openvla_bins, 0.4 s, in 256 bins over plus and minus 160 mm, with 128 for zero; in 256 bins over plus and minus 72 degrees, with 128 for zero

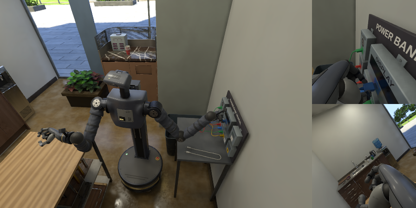R -677 206 883, -85 45 -26, -52 -69 51, 17, tips 17 24 106, 17 69 107, 6 43 74, -10 41 66, -21 39 60. L 542 133 1270, 67 61 43, -6 62 -78, 8, tips 15 -30 124, 16 -60 126, 6 -45 63, -10 -42 56, -22 -42 51. Base. Camera 1142, -3 -78 -63

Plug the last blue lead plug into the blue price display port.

128 128 128 128 128 128 46 128 128 128 128 128 128 128 128 128 128 128 128 128 128 128 129 128 127 127 133 119 0 128 128 128 128 128 128 128 128 128 128 128 128 128 128 128 128 128 128
